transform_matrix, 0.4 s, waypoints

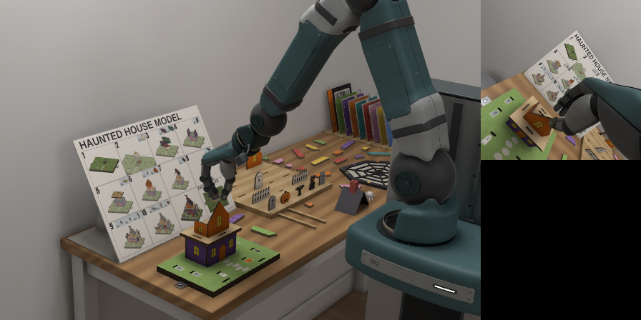R 52 -474 981, -10 -6 -99, 9 -99 6, 14, tips 15 32 124, 21 61 125, 5 61 125. Base. Camera 1202 486 1620, -74 -58 -35, -63 78 3
matrix: 0.992 0.086 -0.096 0.052 0.080 -0.995 -0.064 -0.474 -0.101 0.056 -0.993 0.981; gripper: 0.014; thumb: 0.015 0.032 0.124; index: 0.021 0.061 0.125; middle: 0.005 0.061 0.125
base: 0.000 0.000 0.000

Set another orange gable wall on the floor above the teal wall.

matrix: 0.977 0.156 -0.144 0.051 0.146 -0.986 -0.079 -0.474 -0.154 0.056 -0.986 0.998; gripper: 0.015
